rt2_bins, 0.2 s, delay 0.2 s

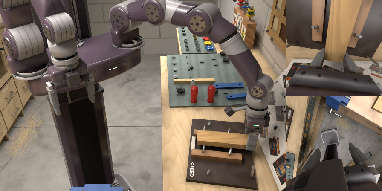R 321 -138 1162, 0 0 -100, 0 -100 0, 94. L 544 385 916, 0 0 -100, -73 69 0, 57. Base. Camera 1030 -325 1630, -73 43 -54, 53 85 -4

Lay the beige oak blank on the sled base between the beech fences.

0 128 128 128 128 128 128 0 128 128 124 128 128 128 127 128 128 128
